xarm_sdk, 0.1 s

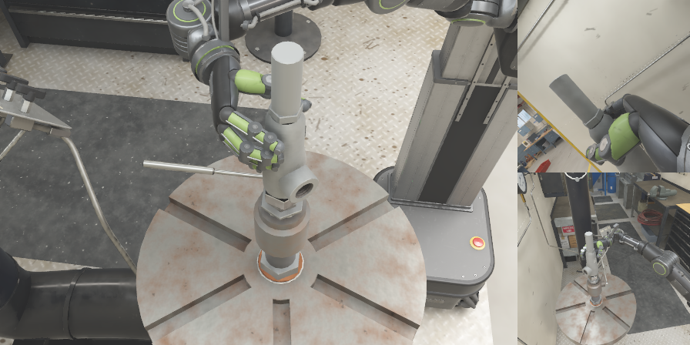R 517 -449 387, 29 95 -10, 96 -29 0, 61, tips 16 11 113, 25 88 113, 7 89 114, -11 89 112, -28 89 95. Camera 911 -417 868, -56 -9 -83, -14 99 -2
arm.set_servo_cartesian([517.2, -448.9, 387.5, 178.3, -84.3, 74.9])
arm.set_gripper_position(620)
arm.move_thumb(16.2, 11.3, 113.3)
arm.move_index(24.8, 88.3, 112.9)
arm.move_middle(6.8, 88.5, 114.3)
arm.move_ring(-11.0, 89.0, 111.6)
arm.move_little(-28.4, 88.6, 95.0)

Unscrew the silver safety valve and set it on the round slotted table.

arm.set_servo_cartesian([518.4, -449.1, 387.4, 179.0, -84.3, 71.1])
arm.set_gripper_position(621)
arm.move_thumb(16.3, 11.0, 113.3)
arm.move_index(24.8, 88.8, 112.8)
arm.move_middle(6.8, 88.7, 114.3)
arm.move_ring(-11.0, 89.2, 111.6)
arm.move_little(-27.9, 87.9, 95.3)
